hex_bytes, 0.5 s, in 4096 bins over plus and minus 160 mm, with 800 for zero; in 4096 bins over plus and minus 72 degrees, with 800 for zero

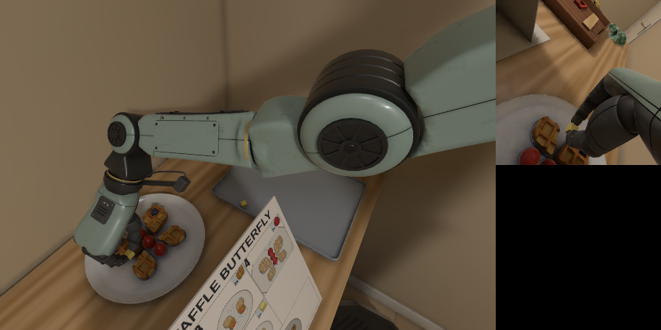R -246 509 213, -9 99 5, -47 0 -88, 2, tips 19 40 149, 22 70 151, 8 53 82, -13 49 73. Base. Camera 593, 1 74 67, 100 -2 0

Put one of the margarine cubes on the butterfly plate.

94A80996D8027F27F1FEB800800800800800800800800800800800800800800800
